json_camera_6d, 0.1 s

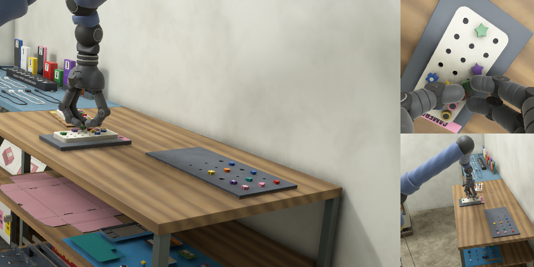R -334 -21 1708, -9 97 23, -92 -17 36, 4, tips 0 -15 159, 15 13 161, -15 9 159. Base. Camera 429, 9 -97 -22
{"arm": {"position": [-0.334, -0.021, 1.708], "rotation": [-0.392, 0.175, -0.903, -0.915, -0.172, 0.364], "gripper": 0.004, "thumb": [0.000, -0.015, 0.159], "index": [0.015, 0.013, 0.161], "middle": [-0.015, 0.009, 0.159]}, "base": [0.000, 0.000, 0.000]}

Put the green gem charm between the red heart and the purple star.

{"arm": {"position": [-0.334, -0.019, 1.708], "rotation": [-0.392, 0.175, -0.903, -0.915, -0.172, 0.364], "gripper": 0.000, "thumb": [0.000, -0.013, 0.157], "index": [0.015, 0.010, 0.159], "middle": [-0.015, 0.010, 0.159]}, "base": [0.000, 0.000, 0.000]}
